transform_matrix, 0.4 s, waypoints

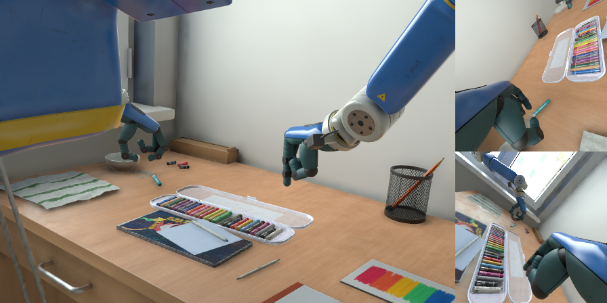R 481 -178 849, 10 29 -95, 46 83 31, 0, tips 21 44 80, 17 48 125, 6 44 74. L 507 205 796, 0 0 -100, -81 59 0, 10, tips 17 -29 106, 18 -65 108, 7 -43 74. Camera -283 -564 1110, 80 55 -25, 58 -82 6
right matrix: -0.883 0.458 0.104 0.481 0.467 0.834 0.294 -0.178 0.048 0.308 -0.950 0.849; gripper: 0.000; thumb: 0.021 0.044 0.080; index: 0.017 0.048 0.125; middle: 0.006 0.044 0.074
left matrix: -0.588 -0.809 0.002 0.507 -0.809 0.588 0.001 0.205 -0.002 -0.001 -1.000 0.796; gripper: 0.010; thumb: 0.017 -0.029 0.106; index: 0.018 -0.065 0.108; middle: 0.007 -0.043 0.074

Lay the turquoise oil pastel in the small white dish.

right matrix: -0.883 0.458 0.103 0.482 0.467 0.833 0.295 -0.178 0.049 0.309 -0.950 0.848; thumb: 0.021 0.045 0.080; middle: 0.006 0.043 0.075
left matrix: -0.588 -0.809 0.001 0.540 -0.809 0.588 0.001 0.198 -0.001 0.000 -1.000 0.759; index: 0.017 -0.065 0.107
